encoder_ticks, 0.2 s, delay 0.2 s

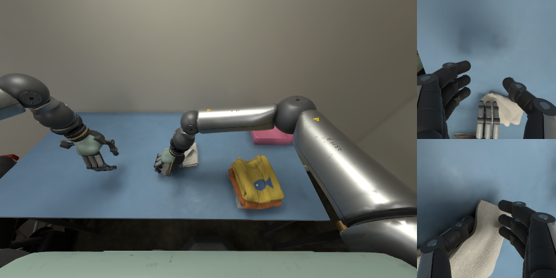R joints 87 3 -101 91 -51 -3 88, 455 194 30, 1 45 -89, 2 89 45, 35, tips 0 -27 145, 23 26 147, 0 26 147, -23 26 147. L joints 128 74 -128 115 -80 15 -51, 437 393 124, 1 -14 -99, 100 0 1, 48, tips 0 34 145, 23 -32 147, 0 -32 147, -23 -32 147. Torso joints 656. Base. Head 0 49. Camera 133 3 600, 66 0 -75, 0 -100 0
3035,2082,896,3087,1462,2016,3046,35,0,-27,145,23,26,147,0,26,147,-23,26,147,3510,2888,595,3353,1138,2215,1468,48,0,34,145,23,-32,147,0,-32,147,-23,-32,147,656,0,0,2048,2049,2602

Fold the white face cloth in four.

3033,2063,898,3067,1460,2017,3047,35,0,-27,145,23,26,147,0,26,147,-23,26,147,3510,2888,595,3354,1138,2215,1468,48,0,33,145,23,-32,147,0,-32,147,-23,-32,147,656,0,0,2048,2051,2602
